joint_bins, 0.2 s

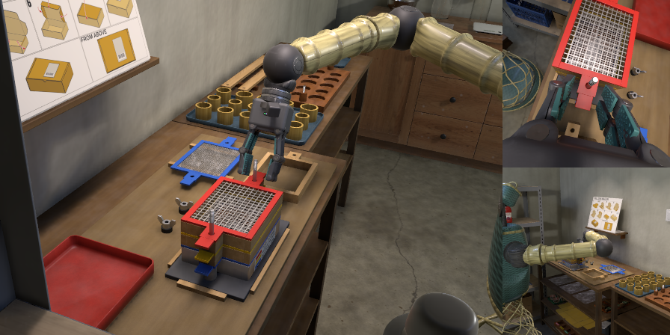R joints 98 41 85 112 -73 -60 -23, 674 16 134, -1 50 -87, 100 1 -1, 50. Torso joints 547. Base. Camera 357 951 675, 30 -83 -48, -93 -37 6

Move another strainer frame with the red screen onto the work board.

126 126 126 128 124 131 129 113 128 128 128 128
